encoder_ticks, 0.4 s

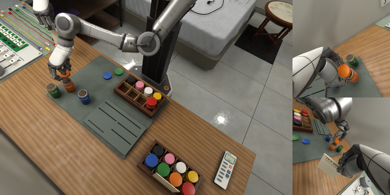R joints 73 87 -110 128 31 -19 54, 524 -307 222, 1 0 -100, 77 64 1, 0, tips 18 46 133, 25 60 134, 7 58 132, -11 43 71. L joints 46 0 -55 77 3 -89 75, 660 -98 145, -1 0 -100, -99 -17 1, 43, tips 14 -20 134, 26 -79 135, 7 -79 135, -12 -47 60. Torso joints 860. Base. Camera 858 465 770, -47 -24 -85, -59 80 10
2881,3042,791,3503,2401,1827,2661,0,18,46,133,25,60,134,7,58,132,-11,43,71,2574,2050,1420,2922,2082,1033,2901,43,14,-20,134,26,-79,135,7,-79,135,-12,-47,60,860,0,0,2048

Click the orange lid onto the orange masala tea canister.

2881,3042,791,3503,2400,1828,2661,0,22,66,124,23,50,130,6,49,128,-11,43,71,2573,2051,1401,2880,2079,1077,2921,28,16,-42,130,25,-67,133,7,-69,132,-12,-47,60,860,0,0,2048
